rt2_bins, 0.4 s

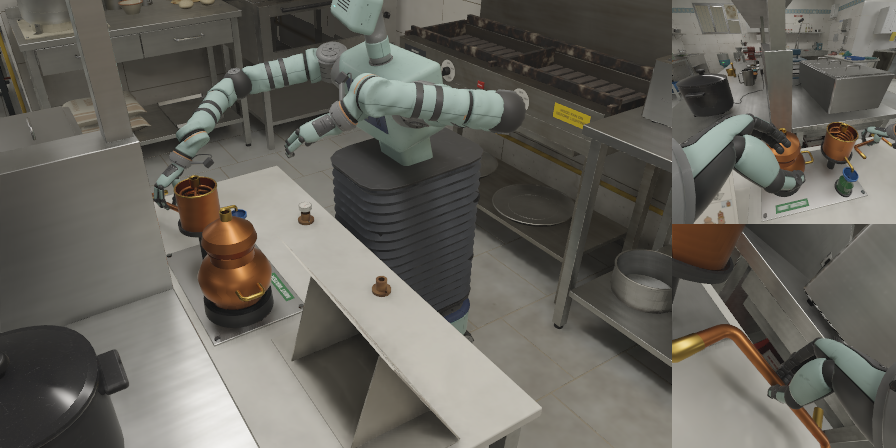R 714 -113 89, 9 3 -100, 97 22 10, 9, tips 12 27 104, 17 48 105, 4 49 105. L 501 315 381, 10 -67 -74, -98 -17 3, 35, tips 12 -16 104, 18 -63 105, 3 -63 105. Base. Camera 998 1373 927, -40 -74 -54, -87 50 -3

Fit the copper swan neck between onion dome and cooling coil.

0 101 153 169 148 101 171 255 128 128 128 128 128 128 128 128 128 135 109 126 111 166 141 144 128 128 128 128 128 128 128 128 128 128 128 128
